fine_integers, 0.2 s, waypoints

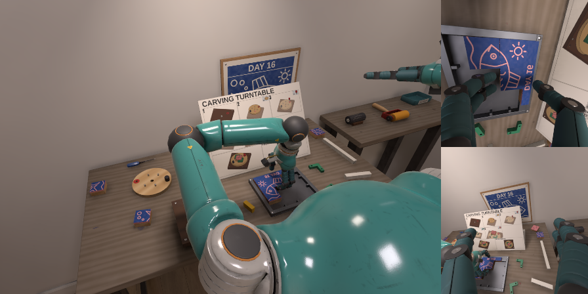R 337 -323 1217, 94 15 -31, 10 -98 -17, 126, tips 0 -75 146, 12 74 147, -12 74 147. L 413 -68 875, 24 -2 -97, 97 -1 24, 61, tips 0 40 146, 12 -38 147, -12 -38 147. Base. Camera -111 316 1471, 76 -26 -59, -35 -94 -4
33681,-32324,121725,-23889,228,-17167,12610,0,-7488,14559,1152,7362,14674,-1151,7362,14674,41327,-6829,87488,20910,20726,2367,6100,0,3976,14570,1151,-3833,14677,-1152,-3834,14688,0,0,0

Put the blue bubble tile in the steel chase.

33680,-32270,121742,-23892,225,-17169,12610,0,-7487,14560,1152,7361,14675,-1151,7360,14675,41096,-4605,88488,19907,20985,1266,9341,0,5621,14562,1151,-5485,14666,-1152,-5486,14677,11,-51,-3
